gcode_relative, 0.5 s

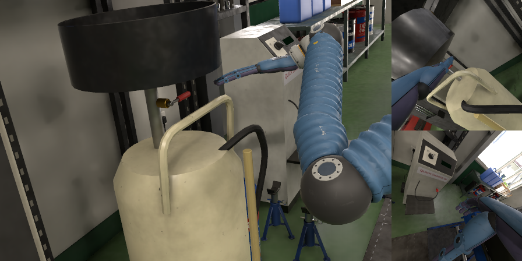R 815 -43 987, 0 0 -100, 100 0 0, 116, tips 15 -27 139, 23 111 142, 6 111 142, -11 111 137. L 481 685 862, 11 38 -92, -40 -83 -39, 32, tips 62 -120 84, 27 -161 111, 4 -172 117, -18 -163 112. Camera -553 1059 1223, 92 -17 -36, -22 -97 -12

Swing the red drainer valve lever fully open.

T1 G91 G1 X0.0 Y0.3 Z0.0
T2 G91 G1 X29.2 Y34.5 Z-3.9 A-11.9 B5.1 C-2.0 S31.6
